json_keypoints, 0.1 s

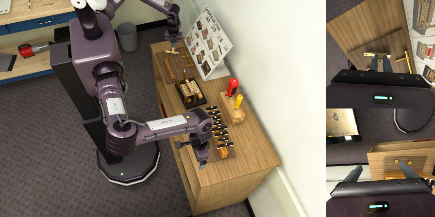R 362 -496 213, 0 0 -100, 0 100 0, 110. L 509 357 67, 0 0 -100, 88 -47 0, 13. Base. Camera 149 -869 1229, 11 54 -83, 96 -26 -4
{"right": {"points": [362.7, -496.3, 332.6, 362.3, -561.1, 212.5, 362.4, -431.1, 212.7]}, "left": {"points": [509.7, 356.3, 187.5, 524.0, 348.8, 67.4, 494.8, 364.4, 67.5]}, "base": [0.0, 0.0, 0.000]}

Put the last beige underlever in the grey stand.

{"right": {"points": [362.5, -496.3, 332.6, 362.1, -561.1, 212.5, 362.3, -431.1, 212.8]}, "left": {"points": [508.9, 355.7, 228.9, 517.4, 351.1, 108.9, 499.6, 360.6, 108.9]}, "base": [-0.1, 0.0, 0.000]}
